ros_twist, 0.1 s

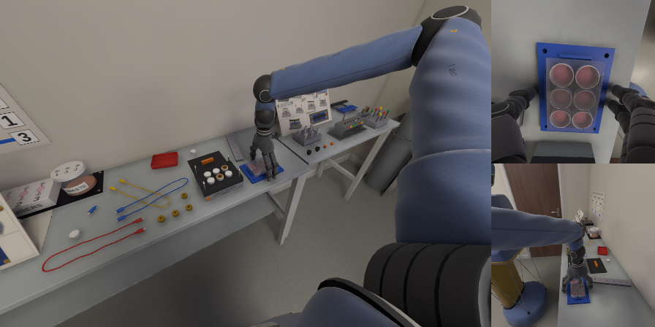R 676 -353 23, -1 -1 -100, -99 -11 1, 134, tips 0 -79 177, 15 78 178, -15 77 178. Base. Camera 133 -40 591, 69 -29 -66, -39 -92 0

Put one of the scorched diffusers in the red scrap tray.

twist: {linear: {x: 0.002, y: 0.002, z: 0.042}, angular: {x: 0.00, y: 0.00, z: 0.00}}
gripper: {position: 0.134}
thumb: {thumb_x: 0.000, thumb_y: 0.000, thumb_z: 0.000}
index: {index_x: 0.000, index_y: 0.000, index_z: 0.000}
middle: {middle_x: 0.000, middle_y: 0.000, middle_z: 0.000}
cmd_vel: {linear: {x: 0.000, y: 0.000}, angular: {z: 0.00}}
